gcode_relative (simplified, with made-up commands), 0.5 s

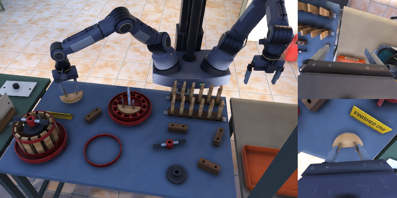R 346 -656 101, 0 0 -100, 39 -92 0, 59. L 441 230 248, 0 0 -100, 0 100 0, 110. Base. Camera 1252 -246 931, -71 -1 -70, -1 100 0

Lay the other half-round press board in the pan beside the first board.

T1 G91 G1 X8.2 Y82.0 Z51.3 A-0.2 B-0.5 C39.5 S49.0
T2 G91 G1 X-0.1 Y0.4 Z0.0
